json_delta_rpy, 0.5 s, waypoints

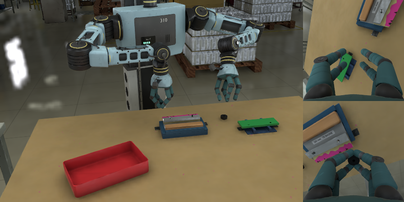R 352 -65 871, 0 0 -100, -60 -80 0, 0, tips 19 -6 130, 19 7 130, -19 8 130, -19 -7 130. L 457 179 896, 48 -26 -84, -88 -16 -45, 33, tips 19 24 131, 19 -24 131, -19 -24 131, -19 24 131. Base. Camera 1438 -458 1412, -87 28 -42, 32 94 -5

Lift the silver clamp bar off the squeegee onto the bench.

{"right": {"position": {"x": -60.8, "y": -14.8, "z": -47.7}, "rotation": {"roll": -0.1, "pitch": 0.0, "yaw": -21.6}, "thumb": {"thumb_x": -0.3, "thumb_y": 6.4, "thumb_z": -2.8}, "index": {"index_x": 0.0, "index_y": -11.2, "index_z": -5.4}, "middle": {"middle_x": 0.0, "middle_y": -11.1, "middle_z": -4.9}, "ring": {"ring_x": 0.0, "ring_y": 11.4, "ring_z": -5.7}}, "left": {"position": {"x": -27.8, "y": -126.2, "z": -7.1}, "rotation": {"roll": 13.0, "pitch": 18.1, "yaw": -9.0}, "index": {"index_x": 0.0, "index_y": -0.1, "index_z": 0.0}, "middle": {"middle_x": 0.0, "middle_y": -0.5, "middle_z": 0.1}, "ring": {"ring_x": 0.0, "ring_y": 0.3, "ring_z": 0.1}}}
